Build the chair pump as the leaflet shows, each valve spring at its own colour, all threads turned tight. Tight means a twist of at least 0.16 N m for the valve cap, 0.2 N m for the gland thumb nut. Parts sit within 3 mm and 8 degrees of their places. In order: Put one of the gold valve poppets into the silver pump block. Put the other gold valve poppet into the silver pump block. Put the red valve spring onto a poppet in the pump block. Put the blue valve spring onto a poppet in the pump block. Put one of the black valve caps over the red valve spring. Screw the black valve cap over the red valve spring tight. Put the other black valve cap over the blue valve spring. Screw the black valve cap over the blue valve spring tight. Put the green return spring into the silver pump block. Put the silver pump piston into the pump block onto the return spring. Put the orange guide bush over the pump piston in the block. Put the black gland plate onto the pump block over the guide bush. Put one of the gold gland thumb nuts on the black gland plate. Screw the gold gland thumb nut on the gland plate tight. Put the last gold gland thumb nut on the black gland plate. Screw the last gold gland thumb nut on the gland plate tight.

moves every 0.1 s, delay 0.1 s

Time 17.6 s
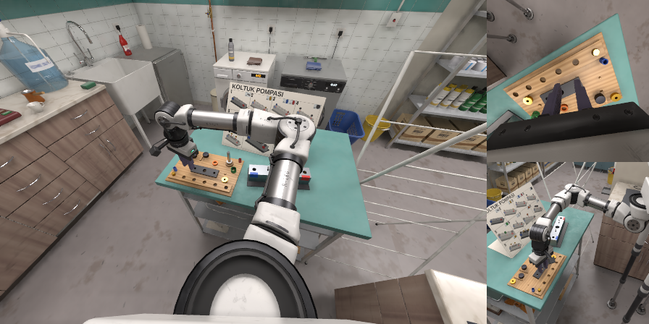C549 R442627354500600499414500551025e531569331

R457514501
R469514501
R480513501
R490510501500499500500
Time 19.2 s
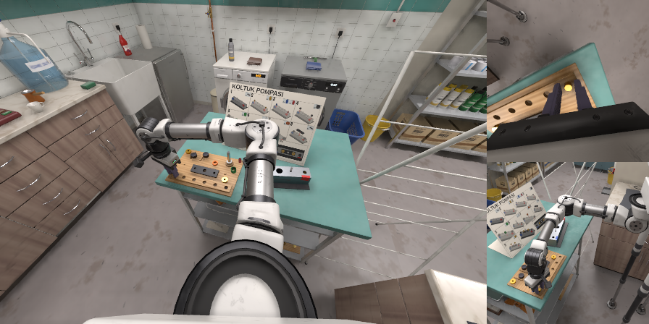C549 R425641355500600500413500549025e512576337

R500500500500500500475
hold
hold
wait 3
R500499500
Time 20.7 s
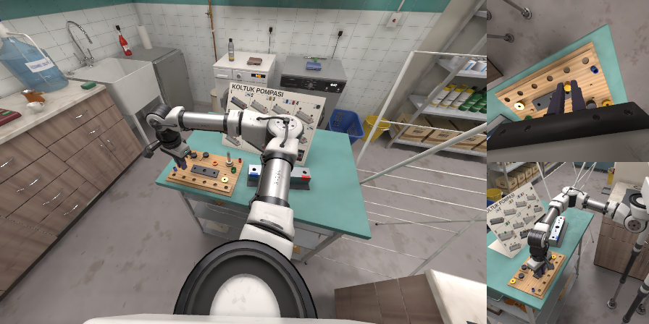C549 R441628354500600500413500549013e525570334

R558489499
R559491500500500500500
R559492500
R559494499
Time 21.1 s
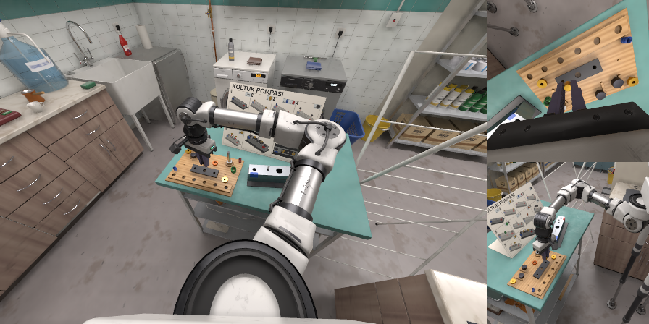C549 R465623354500600500413500549013e546568324

R559495499
R560497499
R559499499
R557502499
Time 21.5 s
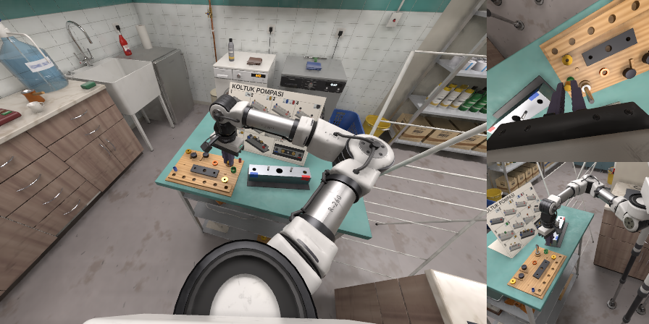C549 R489621354500600500413500549013e564567310

R550505500
R541507500
R527510500
R516512500
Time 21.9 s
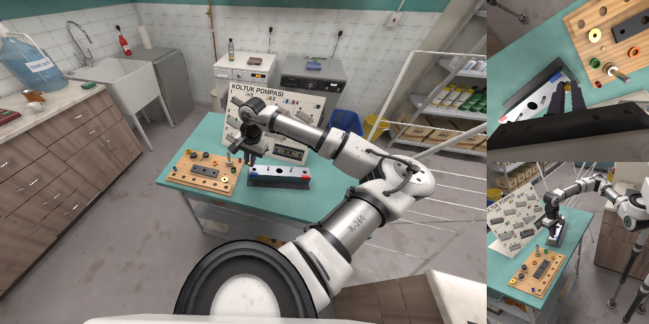C549 R508624353500600500413500549013e575569297

R507509500
hold
hold
hold
R501502500
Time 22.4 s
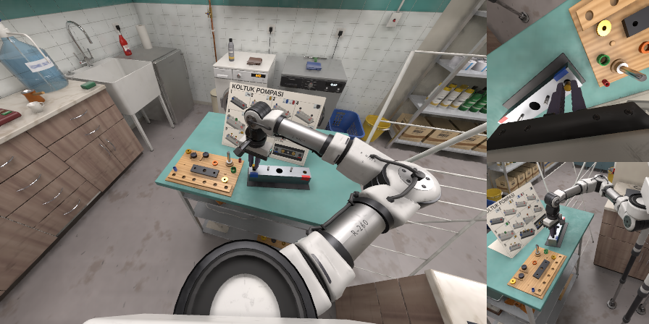C549 R510626353500600500413500549013e577571294

R502504501
R502506501
R501506501
R500507500
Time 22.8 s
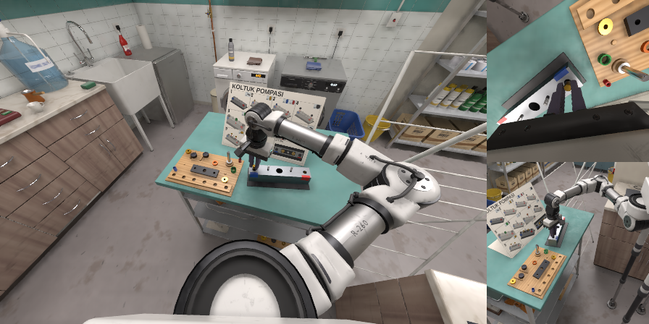C549 R511628354500600500413500549013e577572294

R500507500e500506500
R500506500e500507501
R500504500
hold
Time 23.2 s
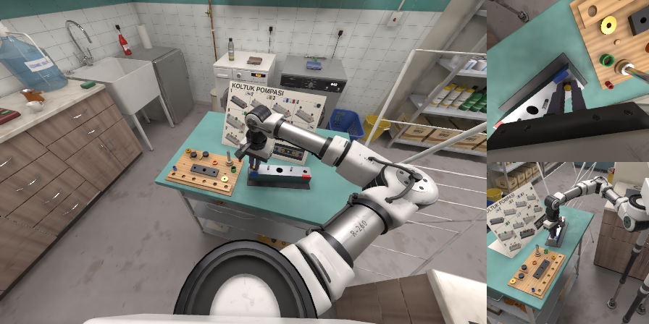C549 R511630354500600500413500549013e577574294

hold
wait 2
R500499500500500500512
hold
R500500500
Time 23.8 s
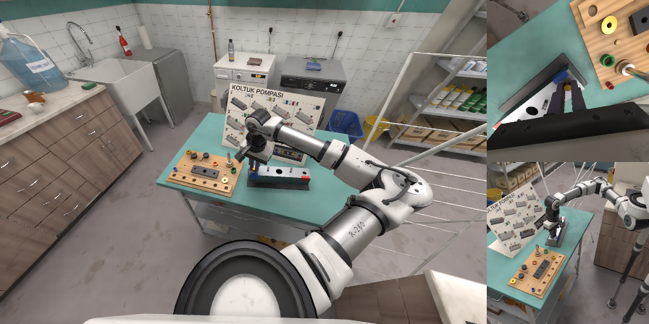C549 R511632354500600500413500549013e577575294

hold
hold
hold
R500497500
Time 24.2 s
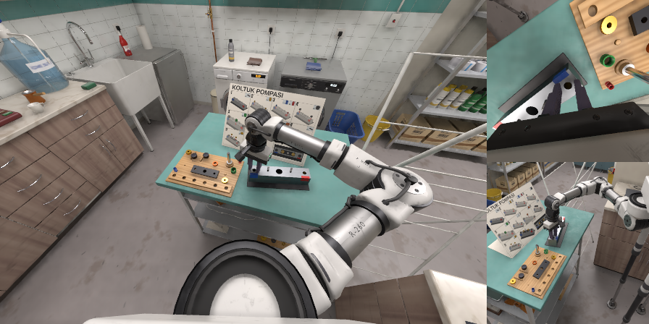C549 R511632354500600500413500549025e577575294

R500492500
R498486503500503500500
R494482509500509500500
R488485519500518500500
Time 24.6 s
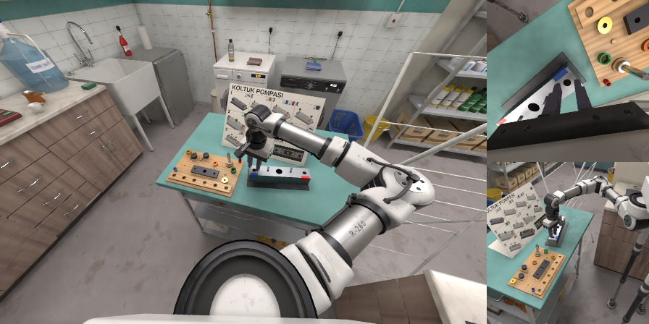C549 R510628354500600500414500551025e577574294

R481493529500528500500
R476504535500533500500
R475512536500535500500
R479516531500531500500
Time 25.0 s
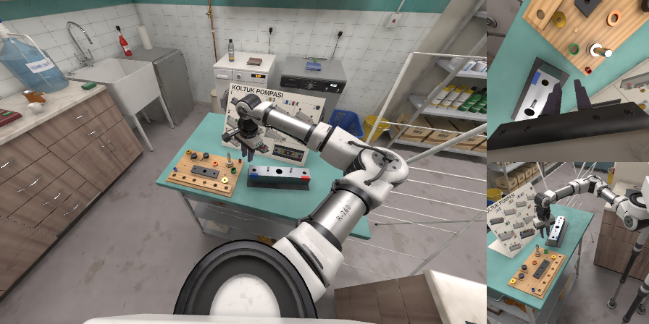C549 R503627366500600500440500580025e570571304

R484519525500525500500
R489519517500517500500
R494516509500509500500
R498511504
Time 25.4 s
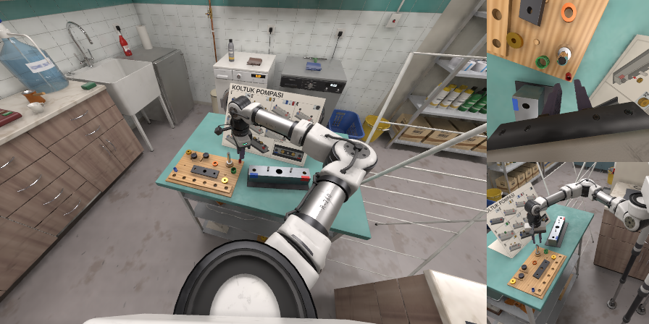C549 R496634375500600499468501595025e561574314

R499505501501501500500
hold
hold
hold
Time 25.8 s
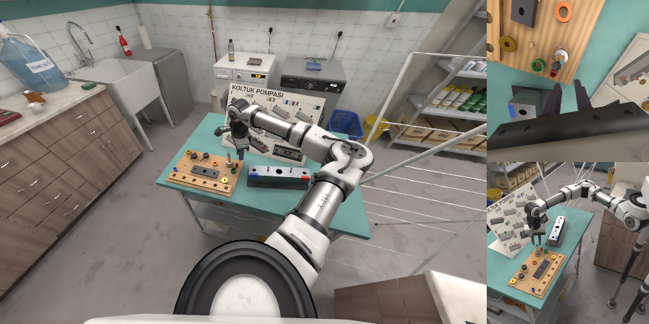C549 R496636376500600500470500595025e561575314

R499496497500498500500
R497492494500496500500
R494493487500492500500
R491498482500490500500
R492504483500491500500
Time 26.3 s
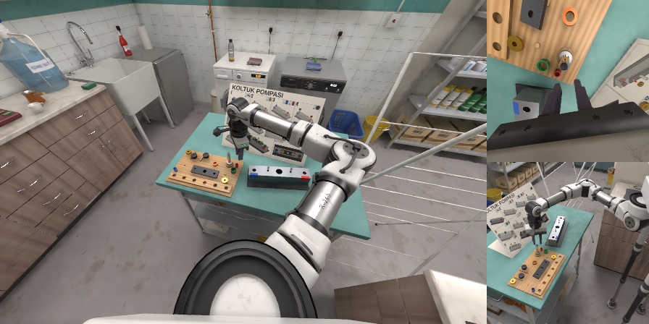C549 R495634373500600500465500594025e561574314

R495508489500494500500
hold
hold
R500500500
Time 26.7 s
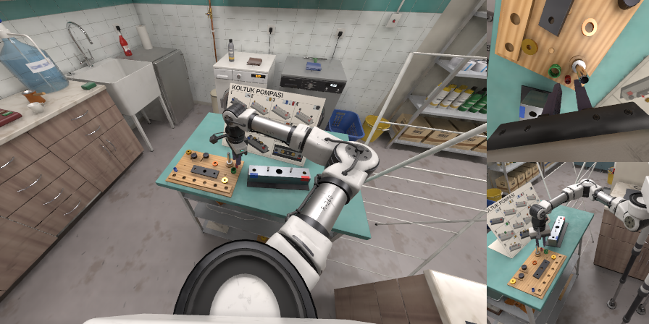C549 R493636368500600500456500590025e562575313

hold
hold
R500506500
R500512500
R500514500
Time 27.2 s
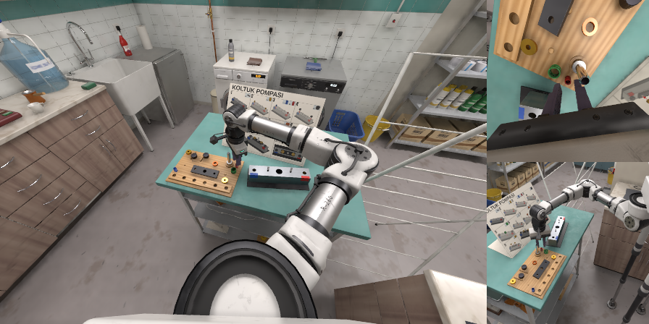C549 R493637368500600500456500590025e562575313

R500513500
R500509500
R500506500
R500503500
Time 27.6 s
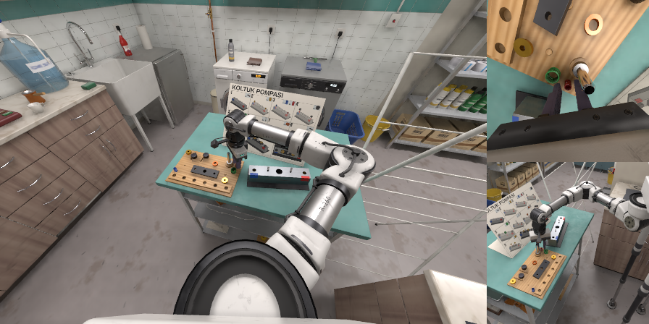C549 R493642368500600500456500590025e562577313

hold
hold
hold
R500500500500500500475
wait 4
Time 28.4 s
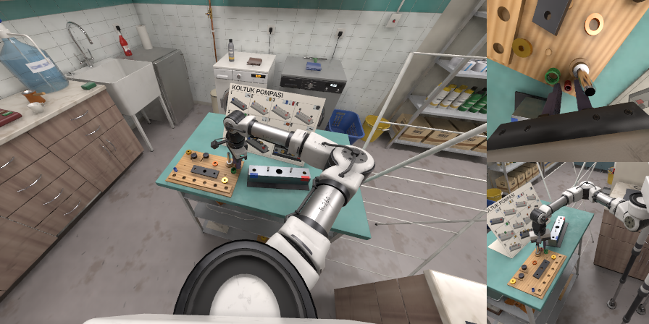C549 R492642368500600500456500590025e562578313

hold
hold
hold
R500496500
R500490500
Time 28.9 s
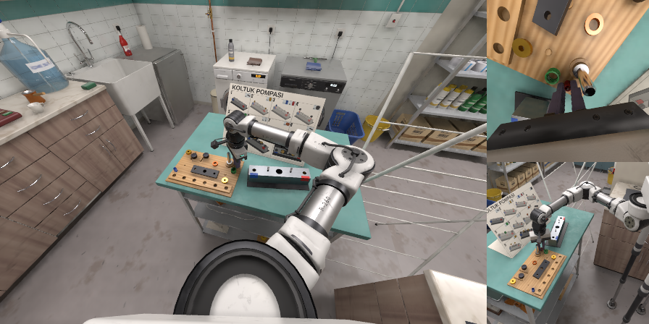C549 R492642368500600500456500590012e562578313

R503481499500499500500
R507473498500498500500
R517468496500497500500e510488489
R528466493500496500500
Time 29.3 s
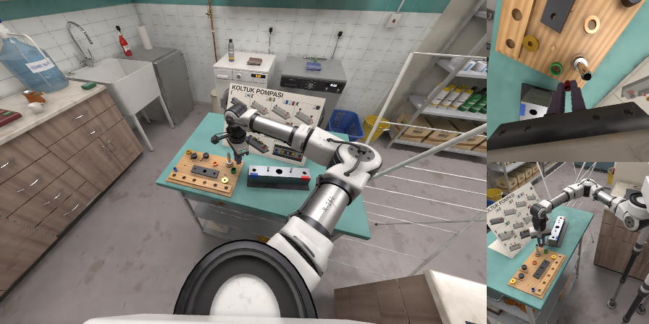C549 R494634368500600500455500589012e563574312

R540469491500494500500
R546473488500492500500
R550479487499492500500
R552483487499492500500
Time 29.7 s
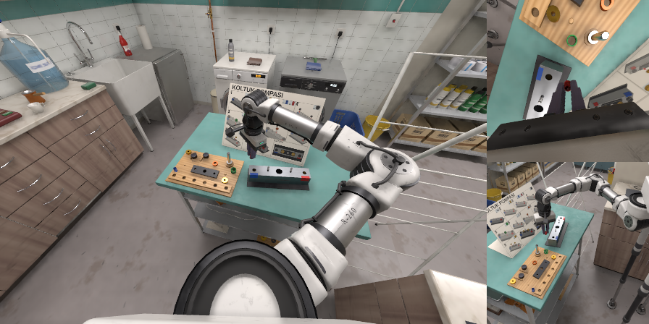C549 R510622364500600500447499585012e572569302

R553487487499491500500
R554490486500491500500
R555494486500491500500
R555498486500491499500
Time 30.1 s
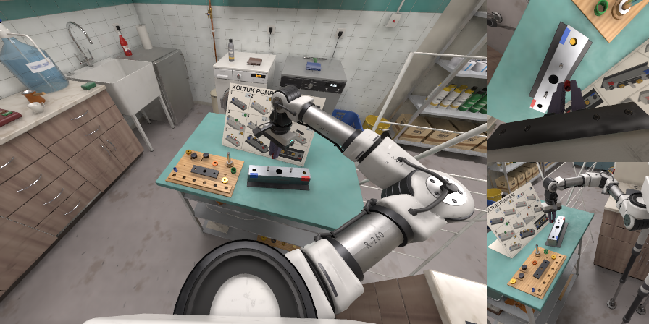C549 R532617358499600500437500577012e581568286

R554503487500491499500
R552509487500492500500
R545515489500493500500
R535520491500494499500
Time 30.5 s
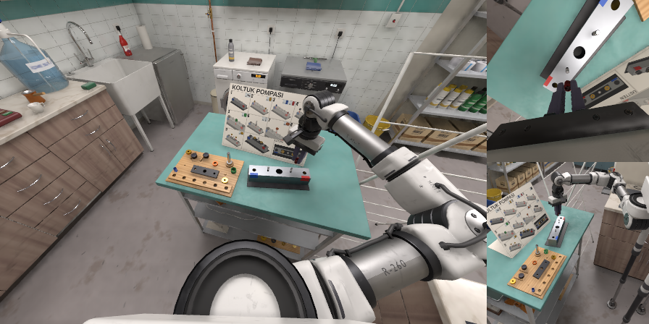C549 R554619353499600500428500569012e587570272

R522522494500496499500
R511520497
R504514499
hold
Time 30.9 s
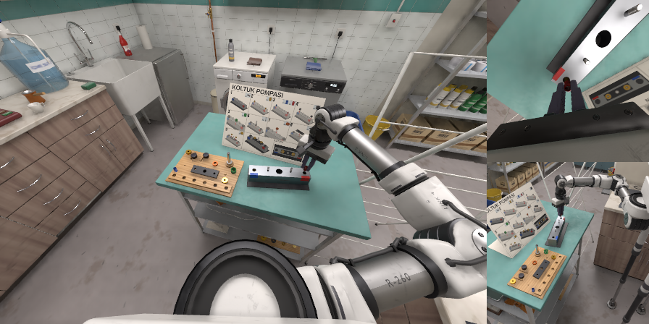C549 R562627351500600500425500566012e588574266

hold
hold
R501502500497500503500
R502505499495500505500
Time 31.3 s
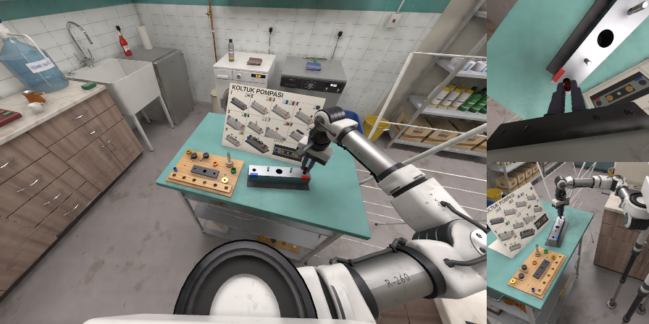C549 R562628351500600500425500566012e589575266

R502506499496500504500
R501505499
R500504499
R500504500
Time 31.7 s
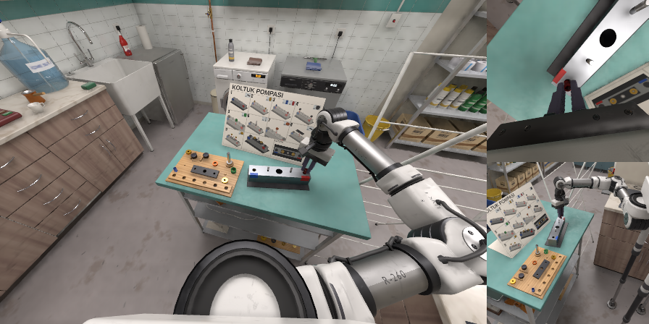C549 R562630350495600495425500566012e588577267

hold
hold
hold
R500502500
R500504500
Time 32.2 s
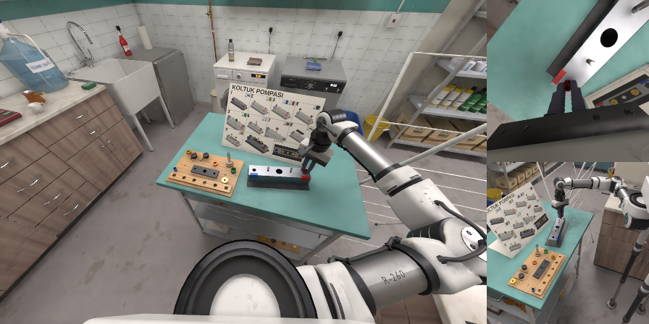C549 R562630350495600495425500566012e588577267

R500505500
R500503500
hold
hold
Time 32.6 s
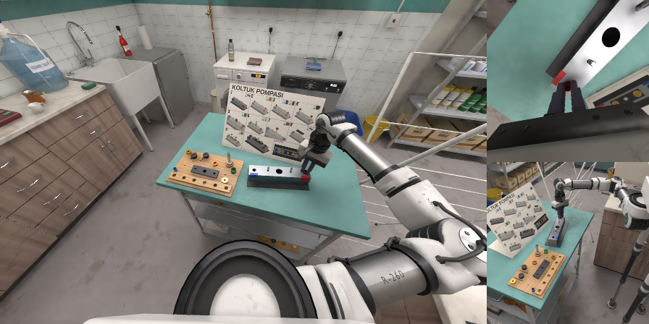C549 R562632350495600495425500566012e588578267

R500500500500500500513
hold
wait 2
R500499500
R500493500
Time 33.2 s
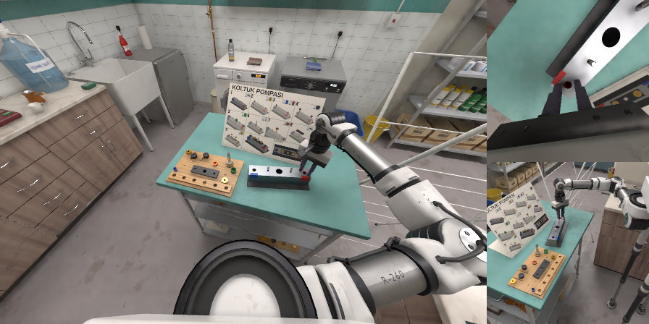C549 R562632350495600495425500566025e588578267

R498486500
R491478501e499493504
R481474501
R466475503
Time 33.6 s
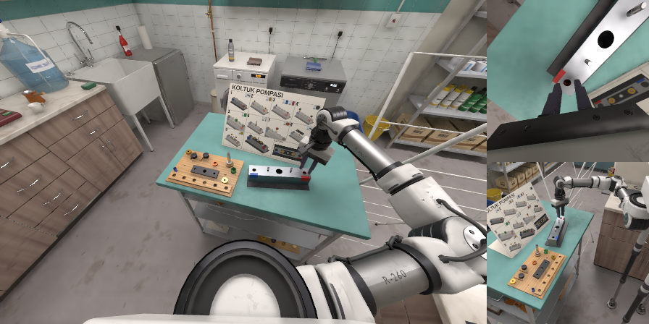C549 R561627350495600495425500566025e588576268

R454479504
R446485505500500500500
R443489505501501500500
R442493505501501500500
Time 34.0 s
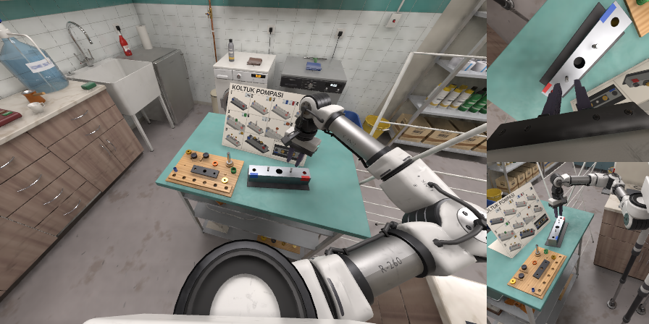C549 R544618352496600495425500566025e586571275

R442495505
R442496505500500499500
R442498505
R442499504501501500500
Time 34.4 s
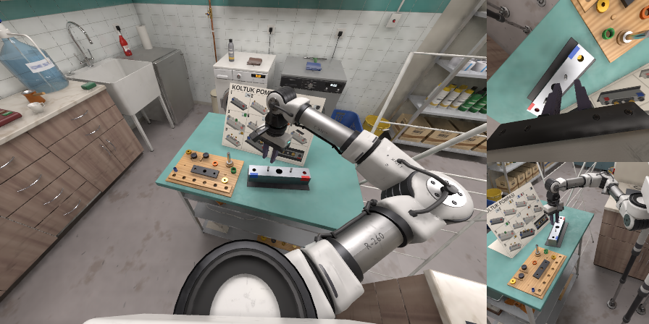C549 R521616354497600496425500567025e580568288

R442500504501501500500
R442501505
R441503505
R442504505501501500500
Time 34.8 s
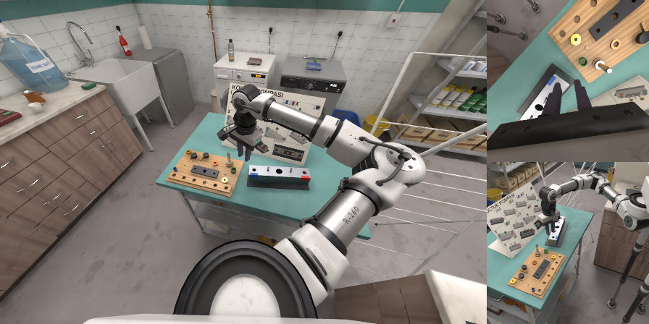C549 R497616356498600497426500567025e570565304

R442505504
R442506505
R442507505501500500500
R443508505501501499500
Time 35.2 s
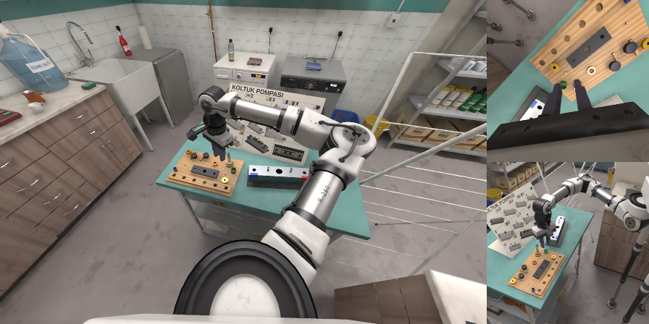C549 R474618358498600498427500568025e554564318

R443509504
R443511504
R444514504501500500500
R445516504
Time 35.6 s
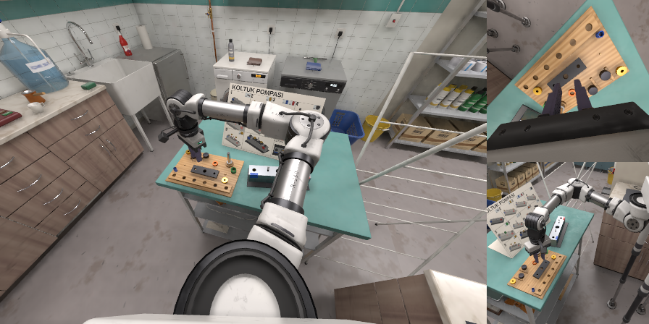C549 R451621360499600498427501569025e535564330

R448518504501501500500
R456521504
R467522503
R480521501
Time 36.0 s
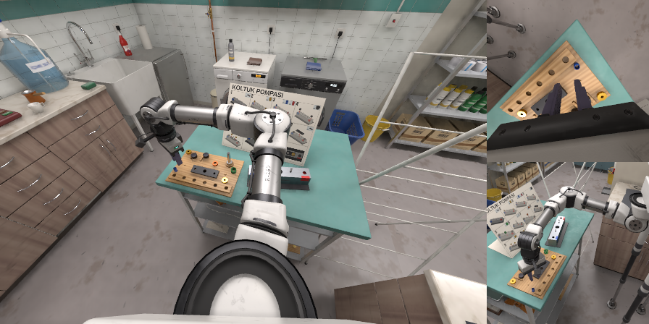C549 R430629361500600499428500569025e515568336

R490517501501500500500
R497510500
hold
hold
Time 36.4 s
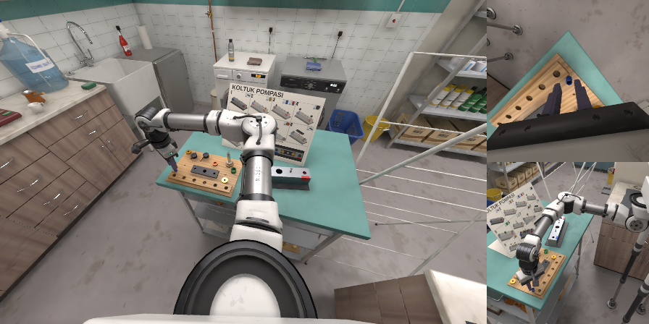C549 R424635362500600500428500569025e510571337

hold
R500506503
R500511504
R500514503
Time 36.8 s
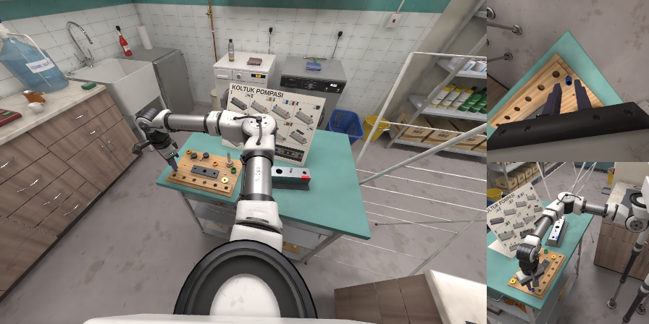C549 R424637362500600500428500569025e510572337

R500511501
R500509500
R500506500
R500504500
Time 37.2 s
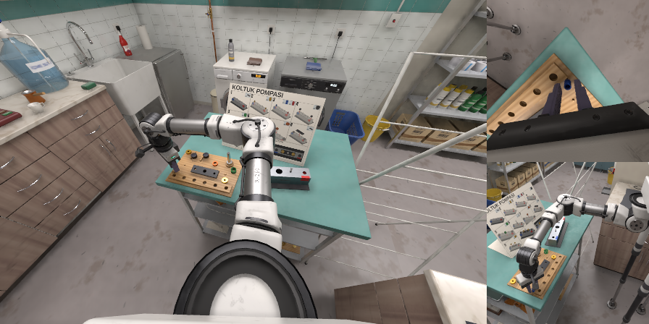C549 R424641363500600500428500569025e509574337

hold
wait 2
R500499500500500500475
hold
R500500500
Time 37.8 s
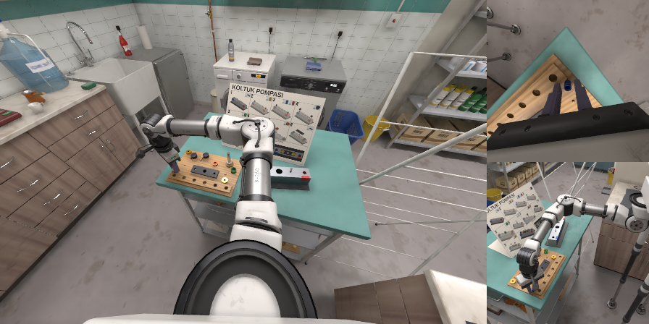C549 R424642363500600500428500569025e509574337

hold
hold
hold
R500497500
R501490500
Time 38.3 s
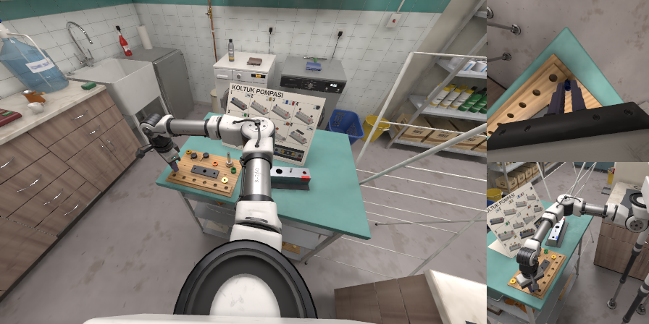C549 R424642363500600500428500569013e509574337

R507482500e507494499
R518477498
R531476497
R544478496500499500500
